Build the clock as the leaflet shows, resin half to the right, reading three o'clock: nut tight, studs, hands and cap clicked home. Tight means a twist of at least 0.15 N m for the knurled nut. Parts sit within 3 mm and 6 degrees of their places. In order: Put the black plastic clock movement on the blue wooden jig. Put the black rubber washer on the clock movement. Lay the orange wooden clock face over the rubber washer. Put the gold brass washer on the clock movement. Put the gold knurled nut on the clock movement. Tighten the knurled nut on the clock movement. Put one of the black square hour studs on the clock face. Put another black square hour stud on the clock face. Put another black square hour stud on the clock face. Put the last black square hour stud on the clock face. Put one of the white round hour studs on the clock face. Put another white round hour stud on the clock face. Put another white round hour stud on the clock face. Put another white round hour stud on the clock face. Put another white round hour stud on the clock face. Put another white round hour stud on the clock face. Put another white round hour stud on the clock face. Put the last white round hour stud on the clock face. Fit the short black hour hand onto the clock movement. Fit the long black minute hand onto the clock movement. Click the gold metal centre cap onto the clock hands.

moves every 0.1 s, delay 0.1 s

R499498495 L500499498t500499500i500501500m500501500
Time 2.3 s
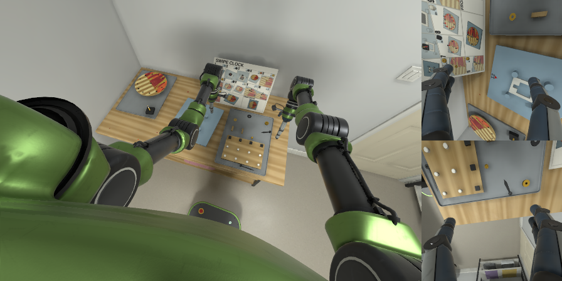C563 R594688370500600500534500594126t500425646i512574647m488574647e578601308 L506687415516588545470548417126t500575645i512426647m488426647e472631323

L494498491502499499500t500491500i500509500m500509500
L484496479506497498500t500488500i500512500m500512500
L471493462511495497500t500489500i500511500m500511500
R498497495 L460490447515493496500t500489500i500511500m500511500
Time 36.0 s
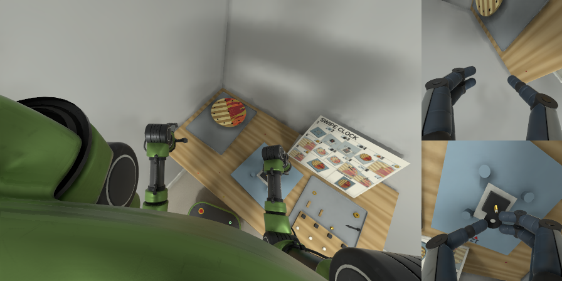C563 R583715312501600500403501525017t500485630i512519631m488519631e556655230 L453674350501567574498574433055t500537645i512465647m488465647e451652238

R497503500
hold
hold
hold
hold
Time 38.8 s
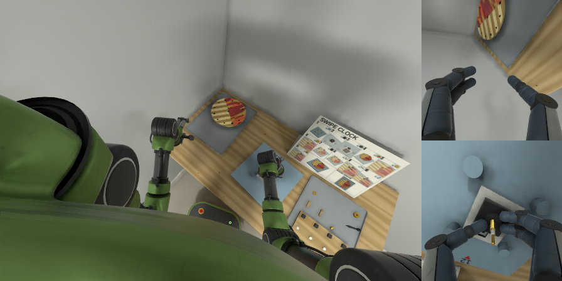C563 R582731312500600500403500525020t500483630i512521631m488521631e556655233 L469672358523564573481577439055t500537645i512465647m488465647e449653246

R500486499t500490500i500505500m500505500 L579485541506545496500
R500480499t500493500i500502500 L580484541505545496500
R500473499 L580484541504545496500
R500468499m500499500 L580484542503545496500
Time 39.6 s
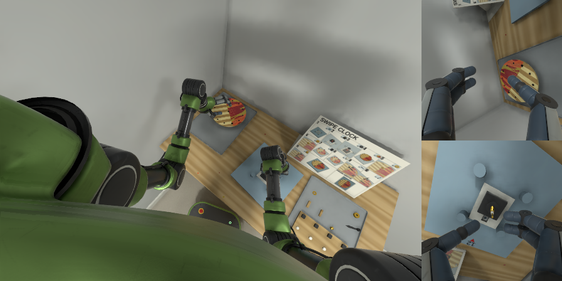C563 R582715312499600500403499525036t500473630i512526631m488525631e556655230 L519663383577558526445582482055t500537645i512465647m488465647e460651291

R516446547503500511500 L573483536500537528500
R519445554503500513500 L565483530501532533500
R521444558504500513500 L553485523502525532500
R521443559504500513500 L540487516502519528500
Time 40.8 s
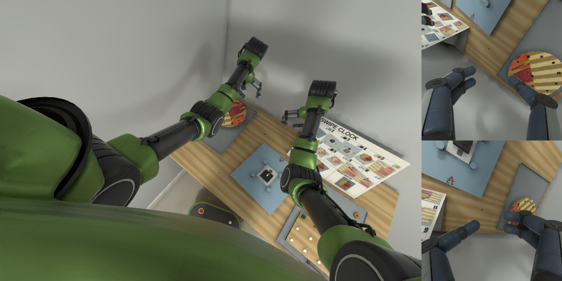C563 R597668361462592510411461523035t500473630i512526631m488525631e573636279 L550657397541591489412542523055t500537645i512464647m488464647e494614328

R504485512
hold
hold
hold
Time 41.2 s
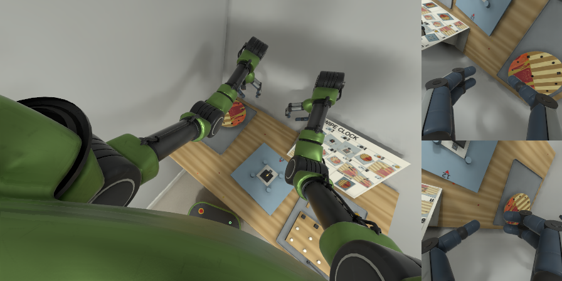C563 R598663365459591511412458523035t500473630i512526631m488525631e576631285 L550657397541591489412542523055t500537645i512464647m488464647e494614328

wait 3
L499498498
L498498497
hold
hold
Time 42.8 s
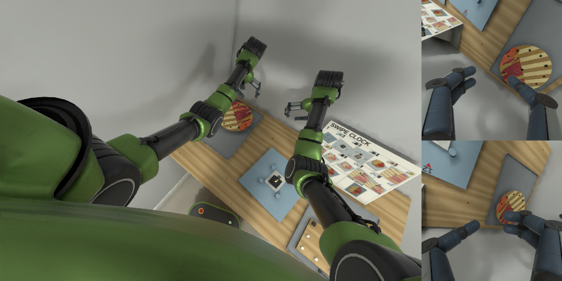C563 R597663367459591511412458523035t500473630i512526631m488525631e577630285 L548657398541591489412542523055t500537645i512464647m488464647e495614327

B519562501
B519559501
B517554501
B514545501
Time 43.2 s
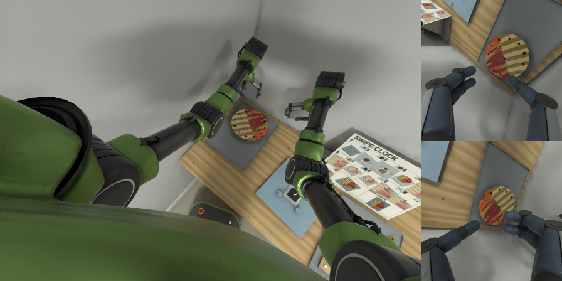C563 R599663365460591511412458523035t500473630i512526631m488525631e580630282 L550657396541590489413543523055t500537645i512464647m488464647e498614325

B511535501
B507522501
hold
hold
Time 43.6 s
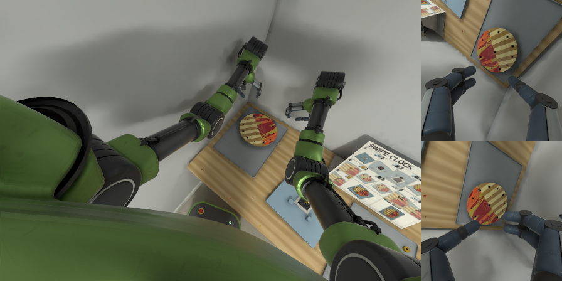C563 R599663364460591511412458523035t500473630i512526631m488525631e579631283 L550657396541590489413543523055t500537645i512464647m488464647e497614325

hold
hold
hold
hold
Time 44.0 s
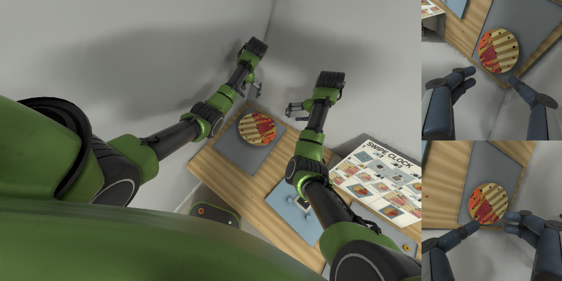C563 R598663366459591512412458523035t500473630i512526631m488525631e575631286 L549656397541591489412542523055t500537645i512464647m488464647e493614329

hold
hold
hold
hold
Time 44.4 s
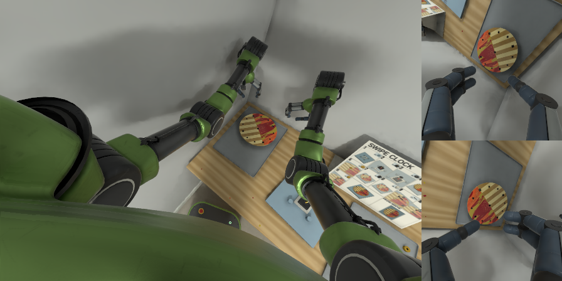C563 R599663365460591511412458523035t500473630i512526631m488525631e577630285 L550657396541590489413543523055t500537645i512464647m488464647e495614327

hold
hold
hold
hold
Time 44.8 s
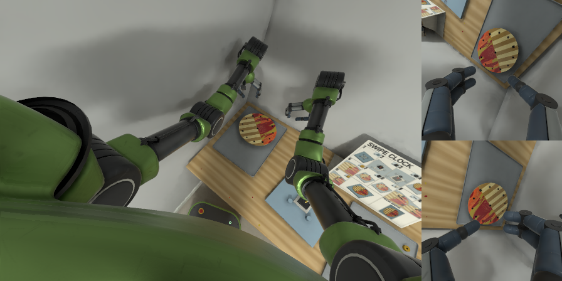C563 R598663366459591511412458523035t500473630i512526631m488525631e576631285 L549657397541591489412542523055t500537645i512464647m488464647e494614328

hold
R499502499e501501502 L499502498e501500502
R499508498e501507502 L499508498e501506502
R499515498e501514502 L499515498e501513502
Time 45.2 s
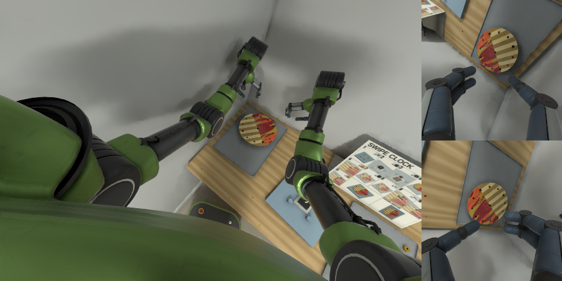C563 R598663365459591511412458523035t500473630i512526631m488525631e577630285 L549657397541591489412542523055t500537645i512464647m488464647e494614327

R499522499e501521502 L499522499e501519502
R499529499e501525502 L499529499e501524502
R499534499e500528501 L499533499e501526502
R499533499e500528501 L499533499e501527501
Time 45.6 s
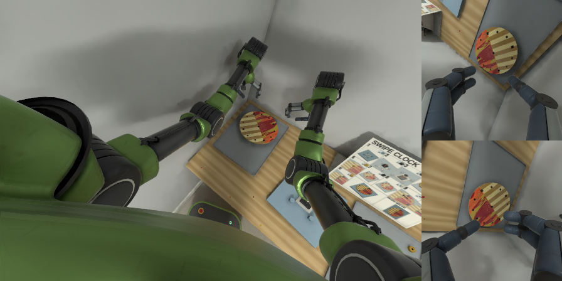C563 R598664366459591511412458523035t500473630i512526631m488525631e576629285 L549657397541591489412542523055t500537645i512464647m488464647e494613328

R499531499e501528502 L499531498e501527502
R499530499e501528502 L499530498e501527502
R499530499e501528502 L499530498e501527502
R499529499e501528502 L499529499e501526502
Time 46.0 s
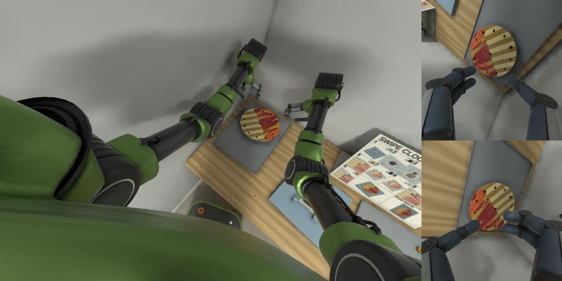C563 R598665365459591511412458523035t500473630i512526631m488525631e576630285 L550658397541591489412542523055t500537645i512464647m488464647e494613327

R499528499e501528502 L499529499e501526502
R499528499e501528502 L499528499e501526502
R499529499e501528502 L498529499e501527502
R499529499e501528502 L498528499e501527502
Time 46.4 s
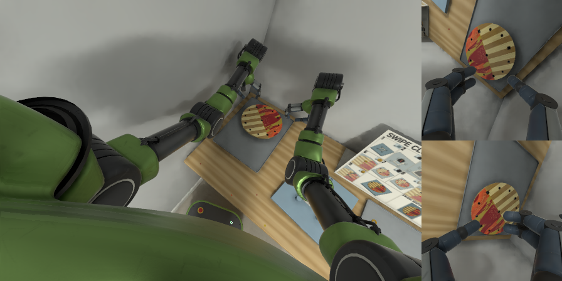C563 R598665366459591511412458523035t500473630i512526631m488525631e576630285 L550659397541591489412542523055t500537645i512464647m488464647e494613327

R499529499e501528502 L498528499e501527502
R499529499e501528502 L499528499e501527502
R499528499e501528502 L499529499e501527502
R499528499e501528502 L499529499e501527502
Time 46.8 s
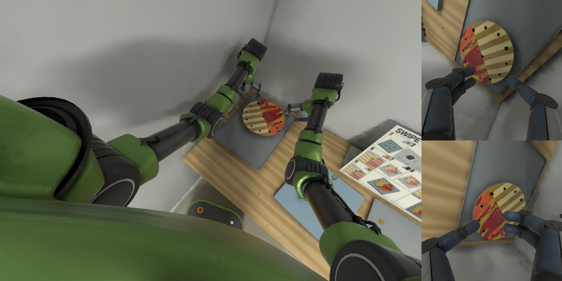C563 R598665366459591511412458523035t500473630i512526631m488525631e576630285 L549658397541591489412542523055t500537645i512464647m488464647e494613327

R500529499e501528502 L499529499e501527502
R500527499e501528502 L499527499e501527502
R500523499e501527503 L499523498e501526502
R499517499e501521503 L499517498e501520502
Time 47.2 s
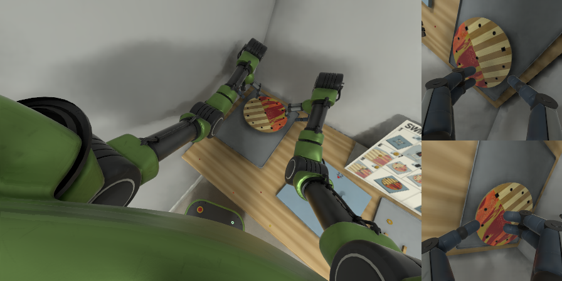C563 R598665366459591511412458523035t500473630i512526631m488525631e577630285 L549658397541591489412542523055t500537645i512464647m488464647e494613328

hold
L499504499
hold
hold
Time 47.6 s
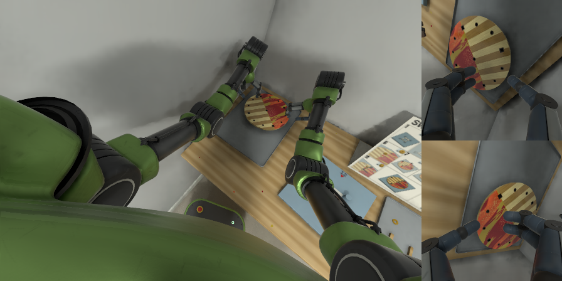C563 R598663366459591511412458523035t500473630i512526631m488525631e577630285 L549657397541591489412542523055t500537645i512464647m488464647e494614328

hold
Rt500494505i500505505m500506505
Rt500479515i500520514m500521514
Rt500463516i500537516m500538516
Rt500462511i500541510m500541510
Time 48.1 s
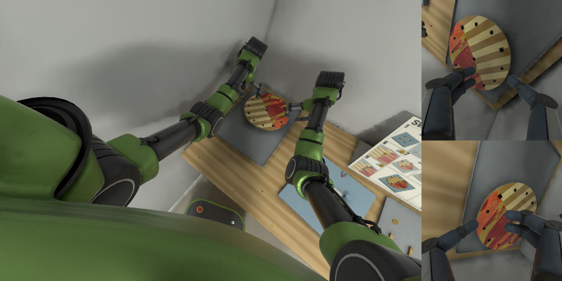C563 R598663366459591511412458523048t500466636i512532637m488532637e577630285 L549657397541591489412542523055t500537645i512464647m488464647e494614328

hold
Rt500486499i500514499m500514499
Rt500494498
hold
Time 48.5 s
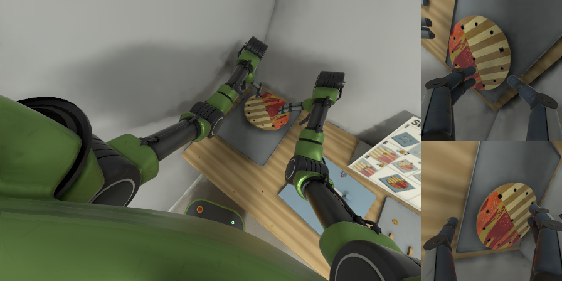C563 R598663366459591511412458523126t500428647i512573647m488572647e577630285 L549657397541591489412542523055t500537645i512464647m488464647e494614328

R500499499500500501500t500503500i500496500m500496500 L500501499
R501496502502500507500t500512500i500488500m500488500 L501511501
R504493508503500512500t500512500i500488500 L503523502
R510491524t500511499i500489499m500490499 L503533502
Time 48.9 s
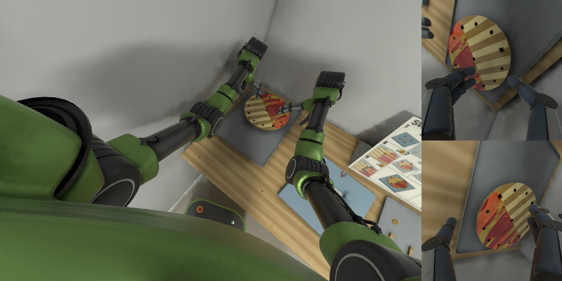C563 R598663366458590512413456523122t500430646i512569647m488569647e577630286 L550658397541591489412542523055t500537645i512464647m488464647e494614328

R515493539501500503500t500511499i500489499m500490499 L502536501
R515507547499500495500t500512500i500489500m500489500 L501532500
R513523543498500490500t500513500i500487500m500488500 L499525500
R508532530498500491500t500513500i500487500m500488500 L499515499
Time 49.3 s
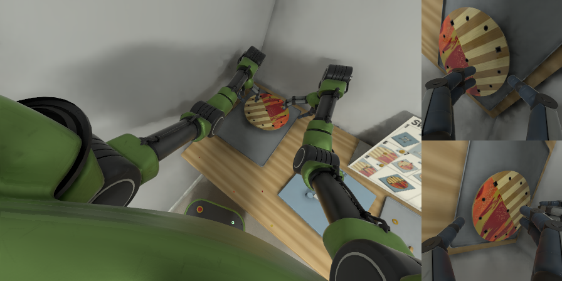C563 R602662376452587513416450522092t500445645i512554646m488555647e582621293 L550668398541591489412542523055t500537645i512464647m488464647e494614328

R504530516t500512500i500488500m500488500
R502521506500500496500t500506500i500489500m500488500 L499502498
Rt500505500i500495500m500495500
Rt500504500i500496500m500495500
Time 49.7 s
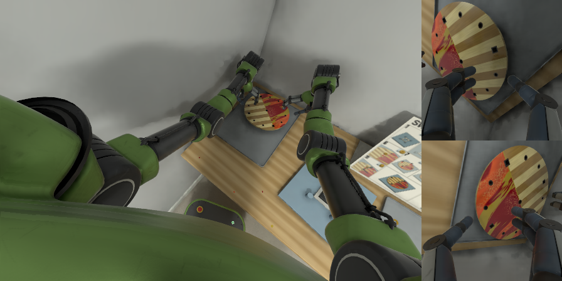C563 R605671383458590511413457523065t500459645i512540646m488542647e582613299 L551672398541591489412542523055t500537645i512464647m488464647e495614327

Rm500498500
Rt500510498i500492499m500492499
Rt500503500i500498500m500498500
Rt500499500i500500501
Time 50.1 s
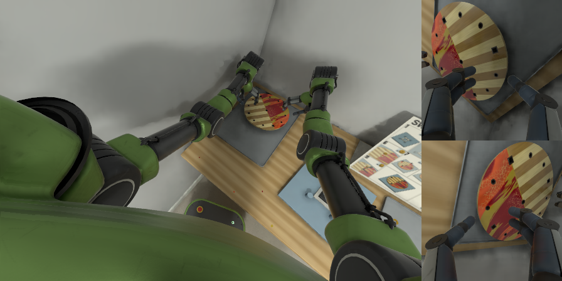C563 R605672383459591511412458523055t500464645i512536646m488537647e582613300 L551672398541591489412542523055t500537645i512464647m488464647e494614328

Rt500496501
Ri500502500
hold
hold
R498509499 L499509499
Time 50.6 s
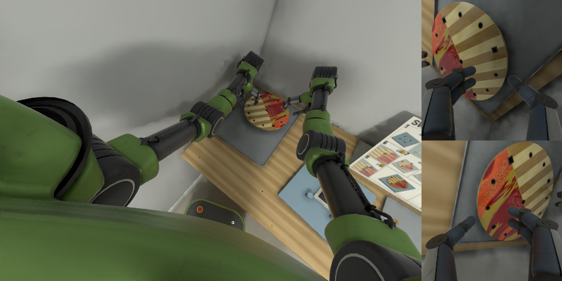C563 R605672383459591511412458523055t500463645i512536647m488536647e582613300 L551672398541591489412542523055t500537645i512464647m488464647e494614328

R497518499 L499518499
R497523499 L500524499
R497522499 L500523498
R495517499 L502518498
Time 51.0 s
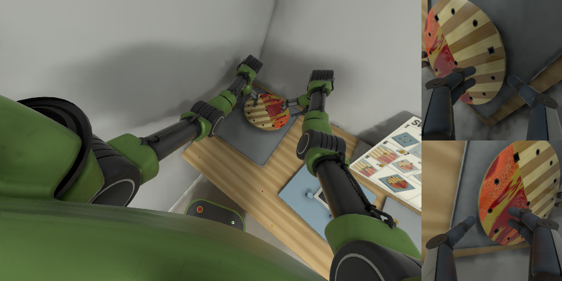C563 R604677384459591511412458523055t500463645i512536646m488536647e582612300 L551677398541591489412542523055t500537645i512464647m488464647e495613328

R493512500500500500500 L505513496
R490507500 L507507496
R489503501 L509503495
R491500500 L507500497
